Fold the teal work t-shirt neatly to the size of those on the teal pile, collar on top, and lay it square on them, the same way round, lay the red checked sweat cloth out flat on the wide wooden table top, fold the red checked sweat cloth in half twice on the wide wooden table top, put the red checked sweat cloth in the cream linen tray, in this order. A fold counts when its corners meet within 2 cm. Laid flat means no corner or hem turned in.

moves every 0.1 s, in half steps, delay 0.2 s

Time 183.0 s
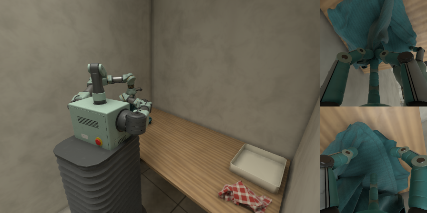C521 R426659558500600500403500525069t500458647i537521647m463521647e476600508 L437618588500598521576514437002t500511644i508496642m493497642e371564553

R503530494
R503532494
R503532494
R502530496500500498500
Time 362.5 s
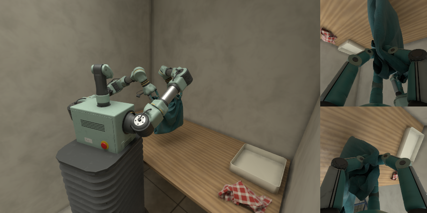C521 R539590533550587499548471417005t500485645i509502642m494504642e535538468 L496590504551586499453530583014t500527643i502506646m493510646e413569538

R457496511531532510500 L427496577531532510500
R457496511531532510500 L429496577531530510500
R455496513529532510500 L433496578531530510500
R453496513529530510500 L437496578531530510500
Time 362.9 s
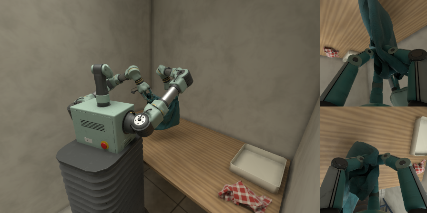C521 R533589535546589506533489406005t500485645i509502642m494504642e537539469 L484589517549587505468512594014t500527643i502506646m493510646e398566542

R453496515529528512500 L439496580529530510500
R451496515529528512500e499524520 L443494580529528510500
R451498515527528512500 L445496580527526510500
R451498517525528512500 L449496579529526512500
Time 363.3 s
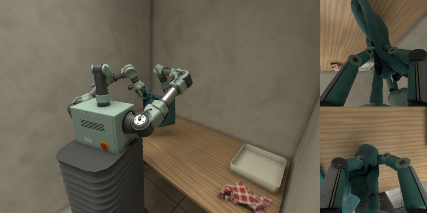C521 R525589538543590513516507401005t500485645i509502642m494504642e537541470 L474589530545588512485494599014t500527643i502506646m493510646e385563543

R451498519525528514500 L451498579527526512500i467512469m539508468
R449498519525526514500 L453498579527526512500
R449498521525524514500 L455496579525524512500
R449500523523524515500i474489481 L457498579525524512500
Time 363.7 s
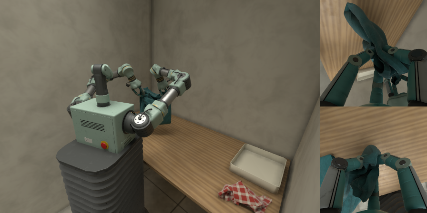C521 R518589541539590520499522402005t500485645i509502642m494505642e536545473 L465589544542589519501478598014t500527643i501506645m492511646e376561542

R451500525523524515500 L459498581525522514500
R450500527523524515500 L463498580525522514500
R450498529523522515500 L465498580525520514500
R450500529521522517500 L465500578523520515500
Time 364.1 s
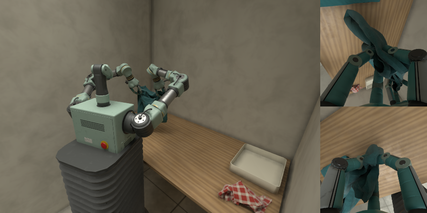C521 R509589545535590527483534408005t500485645i510501642m494505642e534547477 L458589557539588525517466593014t500527643i501506645m492511646e369560541

R452500531521520517500 L467500578523520515500
R452500533521520517500 L469500578523520515500
R452500535521518517500 L471500578523518515500
R452500537521518517500 L473500576523518515500
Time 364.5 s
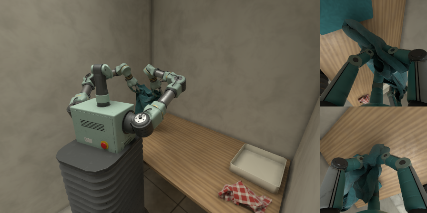C521 R501589551531589533468543415005t500485645i510501642m494505642e531550482 L453589571536588533530456585015t500527643i501506645m492511646e366559540

R454502539519518517500 L473500576521516515500
R454502541519518517500 L475500576521516515500
R454502541519516517500 L475500578521514515500
R455502543519514517500 L479500577521514515500
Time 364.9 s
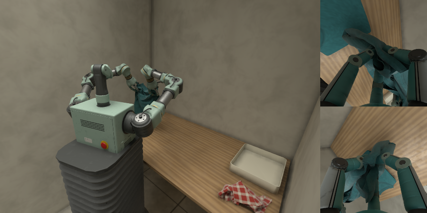C521 R493590558527587541456549425005t500485645i510501642m494505642e527554486 L448590584533586539543449575015t500527643i501506645m492511646e365559540

R457502545517514515500e465516524 L479502575519514515500
R459502549517514515500 L481502575519514515500
R461502549517512515500 L481502575517512515500
R463502552517510515500e465518522 L481502575519510513500
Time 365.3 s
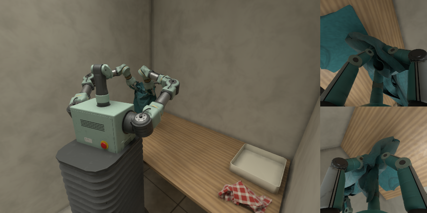C521 R486590565523585547445551434005t500485645i510501642m495505642e522558491 L445590597529584546553446565015t500527643i501506645m492511646e366559540

R465504554517504513500e463520524 L478502571517506511500i468512470
R470504560515502511500 L476504568517500509500
R474504562515498509500 L476504566514498507500
R478504562512498507500e459520521 L478506564512496505500
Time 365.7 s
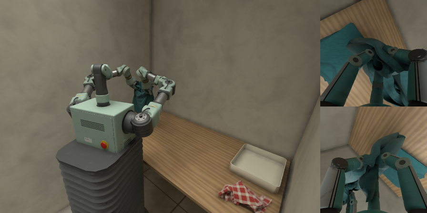C521 R479591575520582553437552443005t500485645i510501642m495505642e516560494 L441591610526581552561444556015t500527643i501506645m492511646e369560541

R480504559512496505500e459514519 L478504562512498505500
R480502557512496505500e459514517 L480504557512496505500
R483502555512498505500 L481504553512498505500
R485502551512498505500 L485502549510498503500
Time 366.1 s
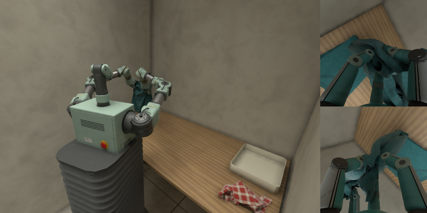C521 R475592585516579559435553445005t500485645i510501642m495505642e509563498 L437592622523578558562442553015t500527643i500506645m492511646e372562542

R487502545510498505500 L487502547510498503500
R489502541510498505500 L489500543510496503500
R490502537508498503500i474490482 L490502539
R492502535508498503500 L492502533508498503500
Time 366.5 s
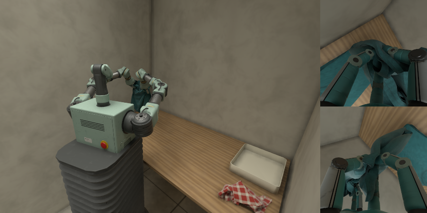C521 R472593595513576564435555448005t500485645i510501641m495505642e503565500 L434593631521575563563441551015t500527643i500506645m492511646e376564543

R492500529506498504500 L494500528506498502500
R496500524506498504500 L496500524506498502500
R495500518 L495500520506498502500
R499500514504500502500 L497500514
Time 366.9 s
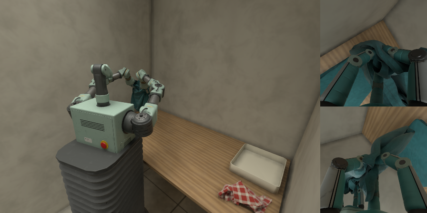C521 R471594601511574567434556449005t500485645i510501641m495505642e498568502 L433594637519573566563440549015t500527643i500506645m492511646e380566544

R499498508 L499500508
hold
L500498498
hold
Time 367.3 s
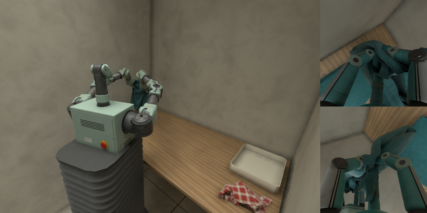C521 R470594605510573568434556450005t500485645i510501641m495505642e495569503 L432594641518571568563439548015t500527643i500506645m492511646e383567544

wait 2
R502498496
hold
L502500496
R508506494502500498500 L506508494
R511516491502502496500 L511518491502500500500
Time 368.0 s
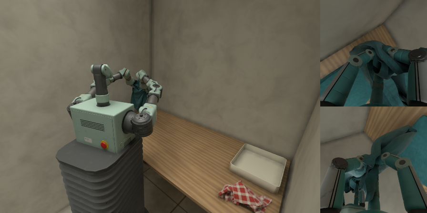C521 R470594605510572568434556450005t500485645i510501641m495505642e495569503 L432594641518571568563439548015t500527643i500506645m492511646e383567544

R519532489504502494500 L517532489504500500500
R523540487503502492500e532516498 L523540489
R527546486505502492500e538518498 L525546486506500498500
R527546486505504492500e532512496 L527548486
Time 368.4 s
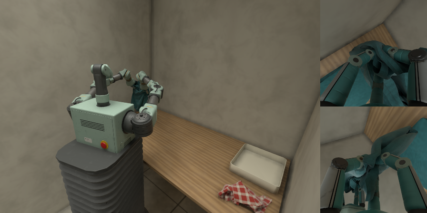C521 R471596604512572569435558451005t500485645i510501641m495505642e497570503 L433597640518571568563438547015t500527643i500506645m492511646e382568544

R525544486503504492500e524510497 L525544486504500498500
R519538487504504494500e518508497 L521536487504500500500
R511526485502502496500 L509526485
R497518482 L497518482502500498500
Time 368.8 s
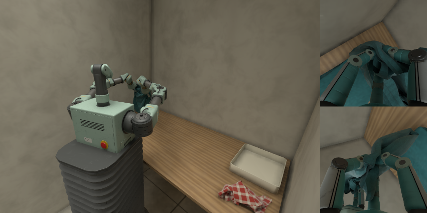C521 R475605603517569570437562454005t500485645i510501641m495505642e503572502 L437604639519569570562437546015t500527643i500506645m492511646e380573545

R484516475500500498500 L482516475500502496500
R474518468500502496500 L474518468500502494500
R463524458e490484501 L461524458500504494500
R455528449500502496500e488484501 L455530451500504492500
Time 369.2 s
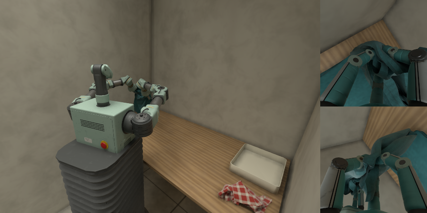C521 R475609600519568571438564455005t500485645i510501641m495505642e506573501 L438609636519568571562436545015t500527643i500506645m492511646e376575545

R448532443500502496500e484482501 L448532443498504492500
R444534437498502496500e476480501 L446532439498504492500
R442534435498502496500e470484504 L442534437498504492500
R442534436498502496500e466486504 L442536438497504490500
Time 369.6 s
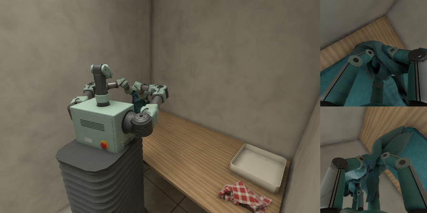C521 R468614593521568570439566455005t500485645i510501641m495505642e505570501 L431614629524568570560433544015t500526643i500505645m491511646e362578544

R444538437498502496500e462494506 L442538438497504490500
R444540439498502496500e454486505 L444538439497504490500
R446548439498502496500e448492507 L444546441497504490500
R448550443500502494500e446504509 L446550443497504490500
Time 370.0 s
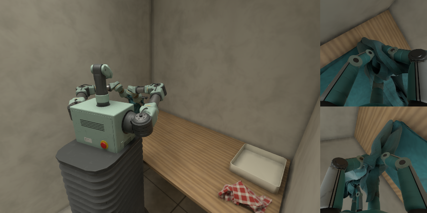C521 R458620584524568570440567455005t500485645i510501641m495505642e501567501 L421620620528567568558431544015t500526643i499506644m491511646e346582539

R452558445500504494500e449518511 L451556447497504490500
R453562447 L453558449498504492500
R457566451498502496500 L457564453498504492500
R459568454498502496500 L459568454498504492500
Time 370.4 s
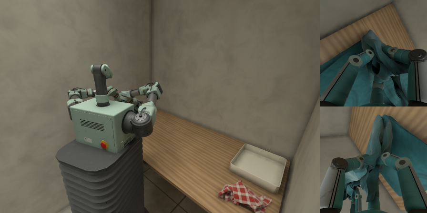C521 R449629575527567569442568456005t500485645i510501641m495505642e493566503 L412628611534566567555429544015t500526643i499506645m491511646e333588533

R461570458498502496500 L463572458497504490500
R463574460498502496500 L466572462499504490500
R468574462500502496500 L468574466499504490500
R472572466500502494500 L472572468500504492500
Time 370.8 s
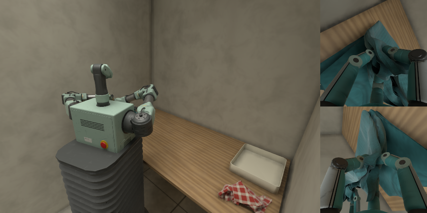C521 R442640567529568568443569456005t500485645i510501641m495505642e485571505 L404640604538566565552427543015t500526643i499506645m491511646e324594526

R474564470500502496500 L476566471498504492500
R478554475500502496500 L481556477498504494500
R485542481 L487544483498502494500
R489530485 L491532487500502496500
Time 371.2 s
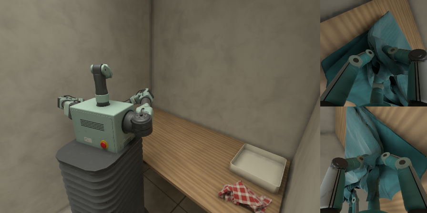C521 R436653562532567567444570456005t500485645i510501641m495505642e477579506 L399653599543564564549424543015t500526643i499506645m491511646e318599521

R495518490 L495518490
hold
R500500496
hold
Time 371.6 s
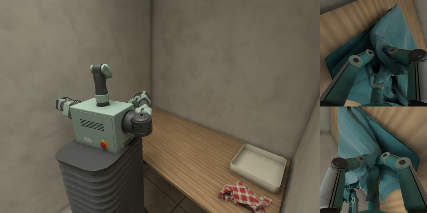C521 R434659560533567567445571456005t500485645i510501641m495505642e473584506 L397659597546563562548423543015t500526643i499506645m491511646e316602519

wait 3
R504498496 L506496496
R506498496
hold
hold
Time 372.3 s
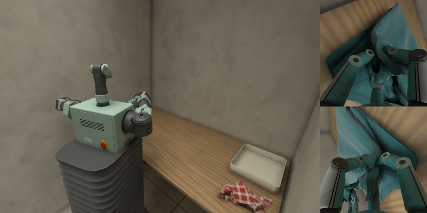C521 R434660560533567567445571456005t500485645i510501641m495505642e473584506 L397660597546563563548423543015t500526643i499506645m491511646e316602519

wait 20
L502498496
R504500494 L502502494500500498500
R503504492 L501506492
R505508490 L499508488502502496500
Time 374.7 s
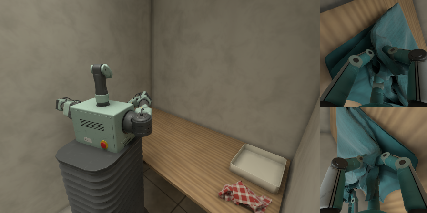C521 R434660559533567567445571456005t500485645i510501641m495505642e474584506 L397660596546563563548423543015t500526643i499506645m491511646e316602519

R505510488 L499510486504502496500
R507510488 L499510486504502496500
R505510490 L499508488502500496500
R505506492 L501504492
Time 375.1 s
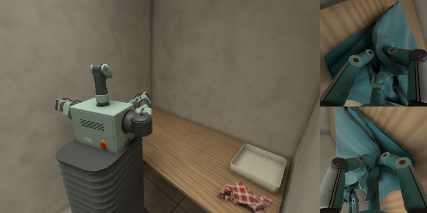C521 R435661558533567567445571456005t500485645i510501641m495505642e474585506 L397661595547562563547422542015t500526643i499506645m491511646e316603518

L502502494500500498500
hold
hold
hold
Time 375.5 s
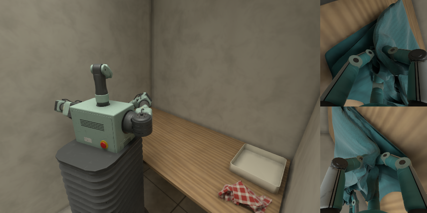C521 R436663557533567567445571456005t500485645i510501641m495505642e474586506 L397663594548561563545421541015t500526643i499506645m491511646e315605517

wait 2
Rt500522487i475490483m521486482 Lt500487494i471511473m539506469
Rt500521487i476491484m520487483 Lt500489496i473510477m537505474
Rt500521488i477491485m519487484 Lt500490496i475510478m534508475
Rt500516491i482494490m514490489 Lt500490498i482506485m528505481
Rt500505498i496502500m500498499 Lt500492501i501495497m511495493
Rt500496501i507509504m489504504 Lt500494503i517487502m493485499
Rt500494502i509510505m488505504 Li519486502m488485499
Rt500494502i510509504m488505504 Lt500497502i518488502m489482500
